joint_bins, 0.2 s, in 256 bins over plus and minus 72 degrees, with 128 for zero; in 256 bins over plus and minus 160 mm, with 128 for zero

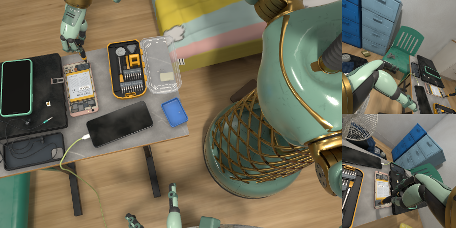R joints 111 44 60 54 -41 -57 -52, 524 -249 113, 7 0 -100, 67 74 5, 4, tips 12 30 104, 20 46 105, 5 48 105. L joints 170 21 -14 119 -109 30 150, 425 165 212, 19 -87 -45, -88 -35 32, 81, tips 13 10 103, 18 -89 104, 3 -89 105. Torso joints 418. Camera 398 200 853, -7 -29 -95, -97 22 0

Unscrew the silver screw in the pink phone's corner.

123 121 133 110 134 114 111 0 128 128 128 128 128 128 128 128 128 128 128 128 128 128 128 128 255 128 128 128 128 128 128 128 128 128 128
